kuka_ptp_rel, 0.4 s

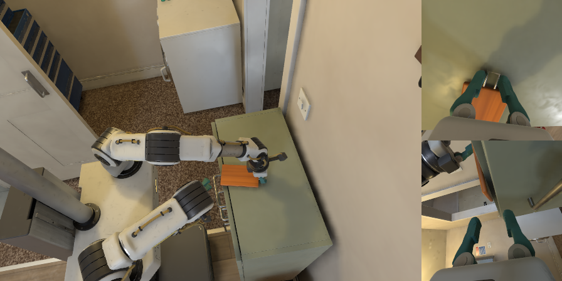R joints -22 76 19 128 -15 -108 -113, 329 102 4, 75 66 0, 0 0 -100, 40. L joints -38 55 -39 90 -130 -41 -35, 546 93 15, 17 -4 -98, -22 -97 0, 23. Torso joints 807. Camera 396 -335 950, -2 56 -83, 98 -14 -12

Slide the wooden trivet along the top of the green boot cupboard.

L: PTP_REL {A1 -0.87, A2 -1.43, A3 -3.62, A4 6.77, A5 2.88, A6 2.15, A7 8.46}
L: GRIP(20.0)
